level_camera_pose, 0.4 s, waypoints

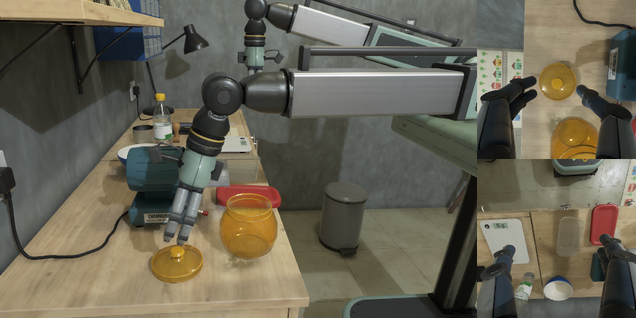R 46 183 951, 0 100 0, 7 0 -100, 126, tips 0 -75 146, 12 74 147, -12 74 147. L -103 321 495, -32 95 -4, -8 2 100, 61, tips 0 40 146, 12 -39 147, -12 -39 147. Camera 418, 1 37 93, 100 -2 0
R511546488500600500507500400126t500500500i500500500m500500500 L474580374468595496492502600061t500500500i500500500m500500500

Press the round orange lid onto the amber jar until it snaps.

L473581374467594496492502600063t500501500i500499500m500499500
